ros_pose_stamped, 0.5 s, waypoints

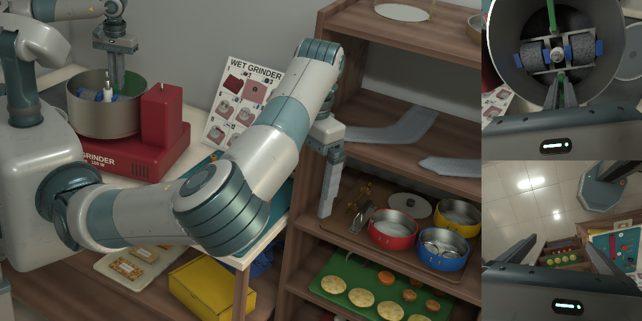R 400 -450 386, 0 0 -100, 0 100 0, 128. L 482 468 205, 0 0 -100, -63 78 0, 11. Base. Camera -260 -1080 1012, 54 66 -53, 80 -60 7
right_pose: {position: {x: 0.4001, y: -0.4501, z: 0.3860}, orientation: {x: 0.000, y: -1.000, z: 0.000, w: 0.001}}
right_gripper: {position: 0.1280}
left_pose: {position: {x: 0.4815, y: 0.4679, z: 0.2049}, orientation: {x: 0.333, y: -0.943, z: 0.001, w: 0.001}}
left_gripper: {position: 0.0107}
base: {forward: 0.0000, left: 0.0000, turn_left: 0.000}

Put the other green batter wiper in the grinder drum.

right_pose: {position: {x: 0.4002, y: -0.4501, z: 0.3860}, orientation: {x: 0.000, y: -1.000, z: 0.000, w: 0.001}}
left_pose: {position: {x: 0.4817, y: 0.4678, z: 0.1900}, orientation: {x: 0.335, y: -0.942, z: 0.001, w: 0.001}}
left_gripper: {position: 0.0000}
base: {forward: -0.0001, left: -0.0004, turn_left: 0.000}
